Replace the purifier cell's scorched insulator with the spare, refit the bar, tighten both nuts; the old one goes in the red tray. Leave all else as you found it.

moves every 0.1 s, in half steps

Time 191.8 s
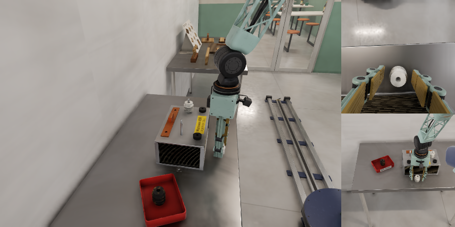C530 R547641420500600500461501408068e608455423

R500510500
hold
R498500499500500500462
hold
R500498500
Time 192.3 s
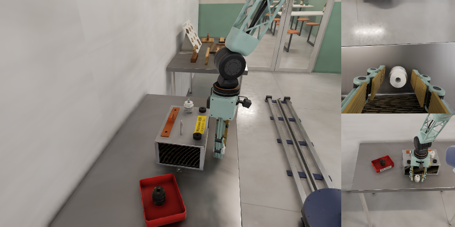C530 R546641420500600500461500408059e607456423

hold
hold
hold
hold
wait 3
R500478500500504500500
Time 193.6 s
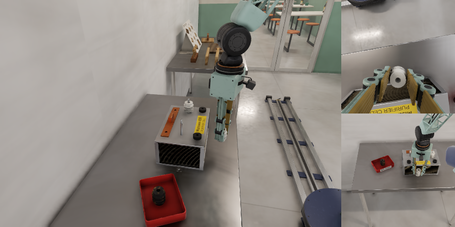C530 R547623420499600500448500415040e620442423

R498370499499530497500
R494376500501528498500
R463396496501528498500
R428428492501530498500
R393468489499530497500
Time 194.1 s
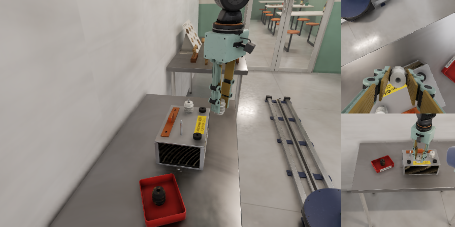C530 R540591420500600500426500433040e631432424

R377492487500528500500
R370504487499528502500
R381510486500526504500
R414520490500522506500
R448530495500514506500
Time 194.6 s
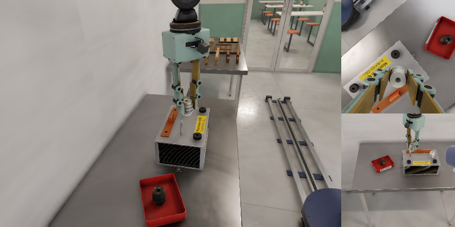C530 R512591416503600500412503452040e613449422

R477524498500508506500
hold
hold
hold
R499504502
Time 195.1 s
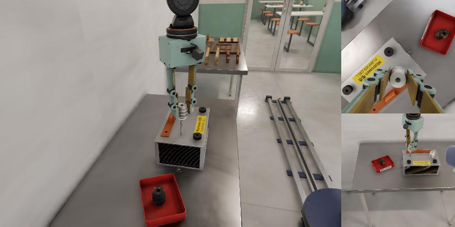C530 R509594416500600500411500455040e611451422

R497510503
R497518503
R499526502
R500532500
R500540500
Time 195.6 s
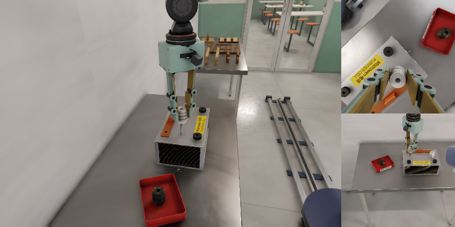C530 R508599416500600500411500455040e609454422

R500546500
R500552500
R499548502
R501542503
R501526503
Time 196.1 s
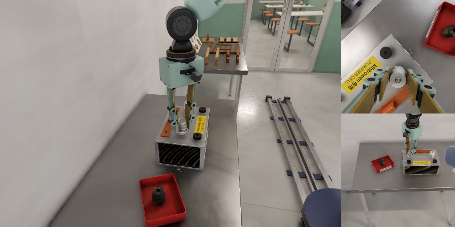C530 R508610416500600500411500455039e605459421

R499514502
R499504502
hold
hold
hold
R499500502500500500518
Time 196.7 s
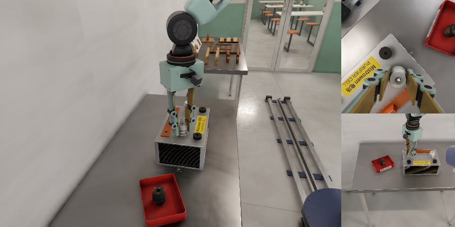C530 R508613416500600500411500455039e604460422

hold
hold
hold
hold
hold
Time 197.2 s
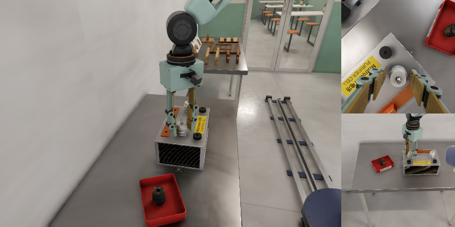C530 R508613417500600500411500455058e604460422

R501492498
R500480500
R500464500
R500448500
R496432509500512500500
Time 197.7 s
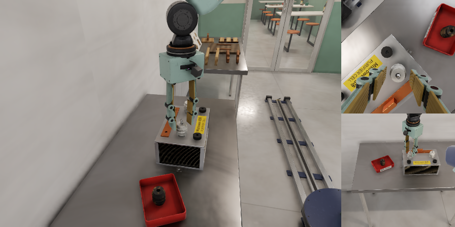C530 R508605417500600500410500456058e607457422

R489422530500536500500
R478436558501554498500
R466466583501560498500
R462502594501560498500
R465526591500556500500
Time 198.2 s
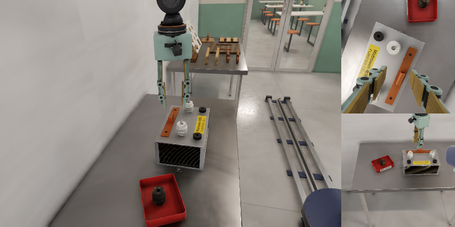C530 R502594432500600500400500496058e607456430

R474536567500546500477
R486540537502534501500
R493532512502522501500
R499518502
hold
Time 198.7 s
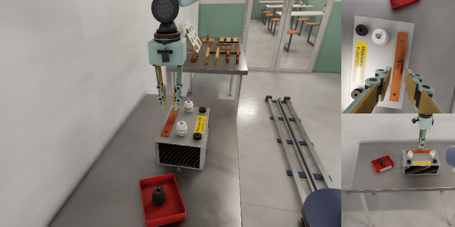C530 R498602441501600500403501523035e602462436

hold
hold
hold
hold
R501524498
R501550496
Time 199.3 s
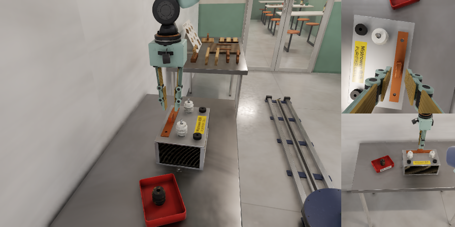C530 R499604441501600500403501523035e602463435

R501566498
R501558498
R500534500
R500514500
hold
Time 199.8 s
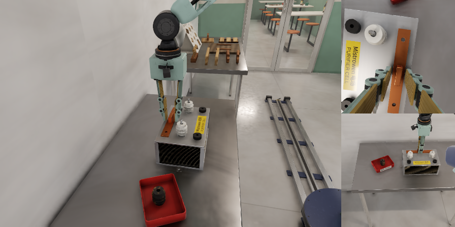C530 R499614441501600500403501523035e598468435

R500498500499500502465
hold
hold
hold
hold
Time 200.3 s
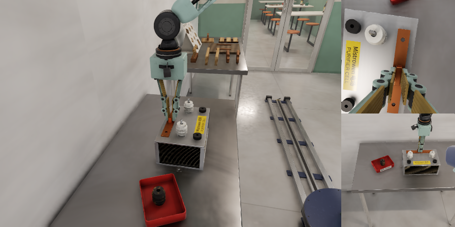C530 R499614441500600500403500523013e599467436

hold
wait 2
R500484500
R500464500
R500434500
R503412499
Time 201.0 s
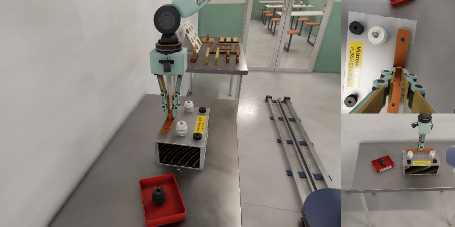C530 R499608441500600500403500523013e601464435

R517408496
R533416491
R555452485
R568482483501498498500
R557508485
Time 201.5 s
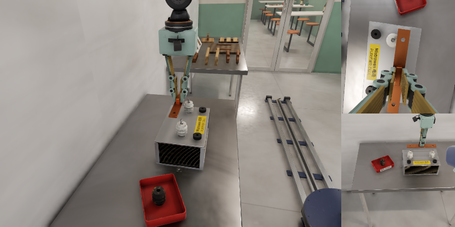C530 R509592438499600500403499523013e613450434

R533516491
R511514498
hold
hold
R500498500
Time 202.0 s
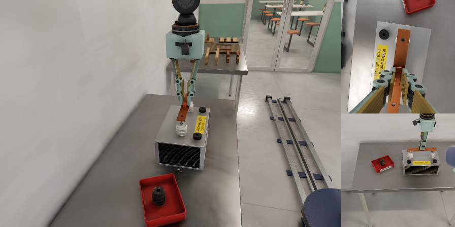C530 R513595437500600500402500522013e613449433

hold
hold
R500500500
R499506502
R499514502
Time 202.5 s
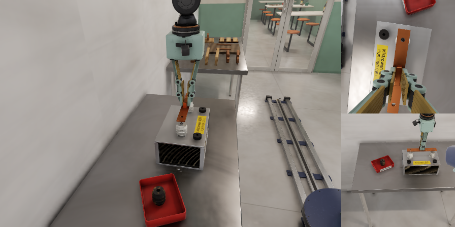C530 R513596437500600500402500522013e613449433

R500518500
R500520500
R500516500
R500512500
R500506500
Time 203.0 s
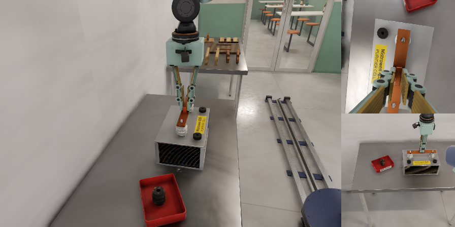C530 R513601437500600500403500522013e611451433

hold
R500498500
hold
hold
R500500500500500500522
hold
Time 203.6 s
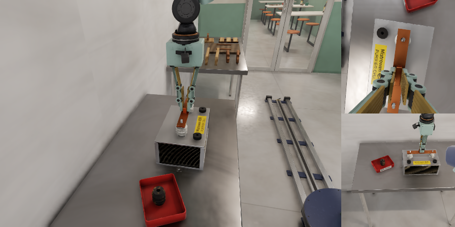C530 R513602437500600500402500522013e611451433

hold
hold
hold
hold
R500488500
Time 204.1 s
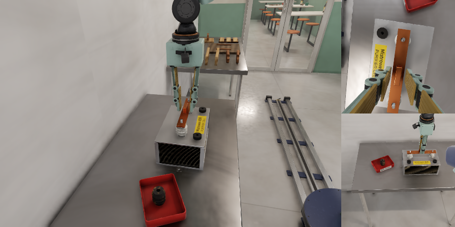C530 R513601437500600500402500522035e611451433

R500468500
R509452510500484500516
R526450527500452500500
R545464545500430500500
R556480556500422500500
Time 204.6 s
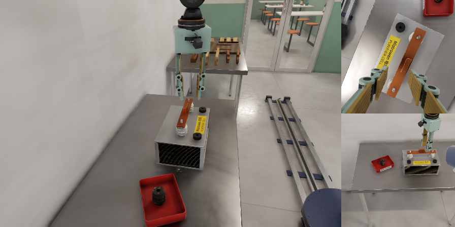C530 R519591443499600500401499487051e618444436

R559496559501424498500
R558504561501424498500
R556514556501422498500
R545538545501420498500
R528558528501426496500
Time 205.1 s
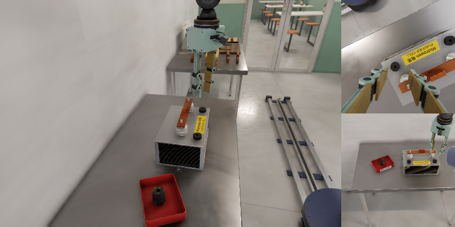C530 R532596457499600499432499427051e625438444

R512562513501440496500
R505546504503458499500
R500522500502480501500
hold
R500498500500500500500
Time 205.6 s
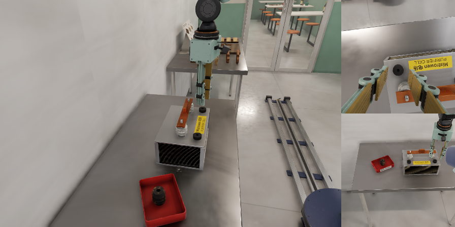C530 R533604458500600500453500412051e621442445

hold
hold
R500524500
R500548500
R500562500
R500552500
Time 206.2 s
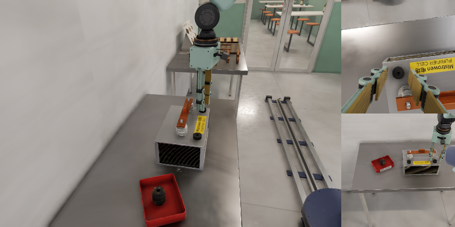C530 R533612458500600500453500412051e617446446

R501530498
hold
hold
R500498500500500500467
R500502500
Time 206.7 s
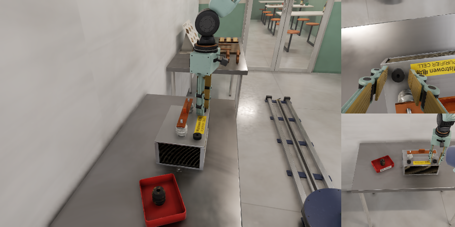C530 R533616458500600500453500412051e616447446

hold
hold
hold
hold
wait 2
R500486500
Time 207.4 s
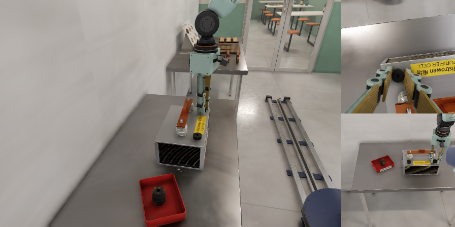C530 R533616458500600500453500412029e616448446

R500470500
R500446500
R497432501
R489418500
R474414501
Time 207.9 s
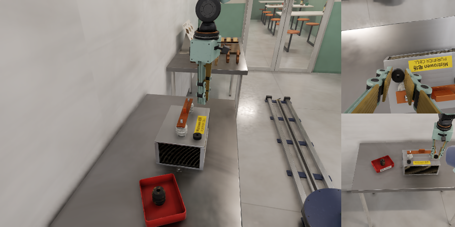C530 R533602458499600500453500412029e622441445

R447442499501498498500
R423480498
R432514499
R459526501
R482518502
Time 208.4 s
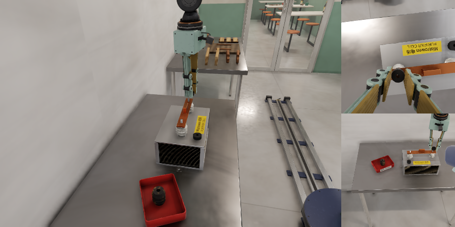C530 R519596458502600500454501411029e616447444

hold
hold
hold
R498504499
R498508499
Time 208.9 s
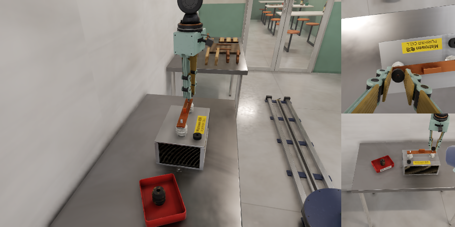C530 R518597458500600500453500411029e616447445

R497512501
R499512502
R500514500
R500514500
hold
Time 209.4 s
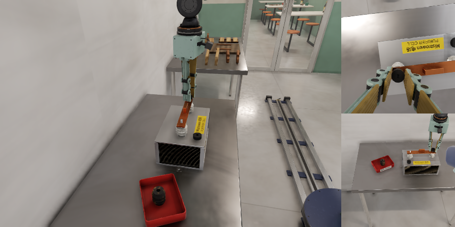C530 R518601458500600500453500411029e614449445

hold
R500502500
hold
R500502500500518500500
R500502500500550500500
R500502500500576500500
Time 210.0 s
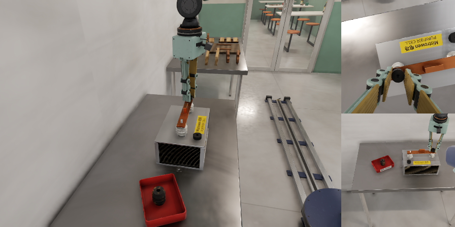C530 R518601458500600500441500419029e614449445

R500502500500586500500
R500502500500588500500
R500502500500586500500
R502502501500586500500
R502502501500586500500
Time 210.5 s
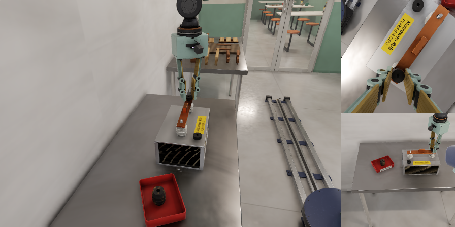C530 R518601458500600500401500484029e614449445

R502502501500586500500
R502502501500586500500
R502502501500586500500
R502502501500586500500
R504502501500586500500
